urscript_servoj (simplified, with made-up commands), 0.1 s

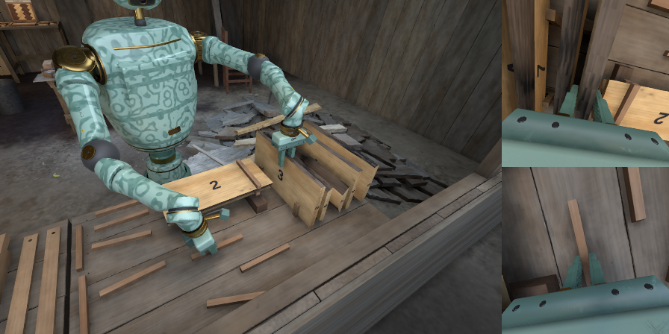R joints 59 20 -49 46 88 -87 -31, 610 -217 21, 10 27 -96, 94 -35 0, 15. L joints 91 12 -95 46 121 -98 -136, 620 138 161, 0 -1 -100, -34 -94 1, 28. Torso joints 358. Base. Camera 965 -480 671, -50 61 -61, 76 65 3
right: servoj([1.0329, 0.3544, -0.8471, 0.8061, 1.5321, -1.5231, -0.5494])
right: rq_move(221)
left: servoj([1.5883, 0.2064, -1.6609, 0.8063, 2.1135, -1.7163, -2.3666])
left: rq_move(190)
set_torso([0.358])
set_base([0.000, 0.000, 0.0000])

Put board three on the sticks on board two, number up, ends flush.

right: servoj([1.0325, 0.3539, -0.8472, 0.8044, 1.5309, -1.5213, -0.5512])
right: rq_move(255)
left: servoj([1.5893, 0.2092, -1.6608, 0.8097, 2.1146, -1.7178, -2.3653])
left: rq_move(255)
set_base([0.000, 0.000, 0.0001])
